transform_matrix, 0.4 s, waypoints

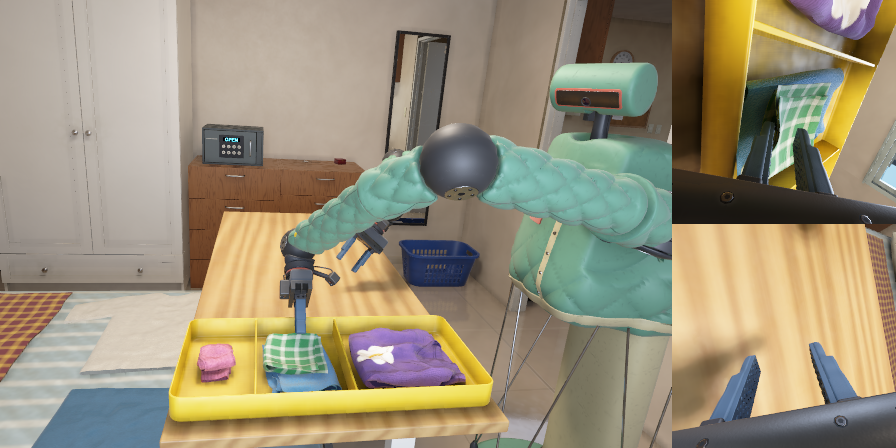R 637 -173 79, 61 30 -73, 77 0 64, 50. L 800 154 46, 1 75 -67, 1 67 75, 20. Base. Camera 897 1035 546, -17 -95 -28, -99 16 7
right matrix: -0.196 0.766 0.612 0.637 0.954 0.005 0.299 -0.173 0.226 0.643 -0.732 0.079; gripper: 0.050
left matrix: -1.000 0.009 0.014 0.800 0.017 0.666 0.746 0.154 -0.003 0.746 -0.666 0.046; gripper: 0.020
base: 0.000 0.000 0.000

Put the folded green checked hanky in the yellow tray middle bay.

right matrix: -0.196 0.766 0.612 0.637 0.954 0.005 0.299 -0.174 0.226 0.643 -0.732 0.078
left matrix: -1.000 0.006 0.013 0.798 0.013 0.695 0.719 0.133 -0.005 0.719 -0.695 0.077
base: 0.000 0.000 0.001
